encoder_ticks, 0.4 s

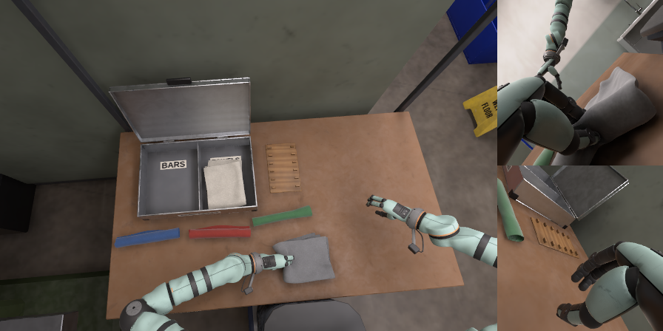R joints 103 96 -119 126 21 -2 70, 455 -240 962, 24 24 -94, 67 66 34, 28, tips 13 19 104, 18 60 105, 3 59 105. L joints 40 66 -66 128 130 -13 -73, 316 50 879, 7 -59 -80, -9 80 -60, 4, tips 13 -27 105, 18 -43 106, 6 -44 106. Torso joints 237. Base. Camera 296 191 1891, 34 -3 -94, -8 -100 0
3215,3140,697,3486,2285,2025,2842,28,13,19,104,18,60,105,3,59,105,2502,2802,1293,3508,3533,1898,1217,4,13,-27,105,18,-43,106,6,-44,106,237,0,0,2048

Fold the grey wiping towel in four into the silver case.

3215,3140,696,3486,2286,2025,2842,28,12,18,104,18,60,105,3,59,105,2496,2800,1297,3505,3534,1893,1213,0,18,-63,86,15,-20,93,4,-31,98,237,0,0,2048
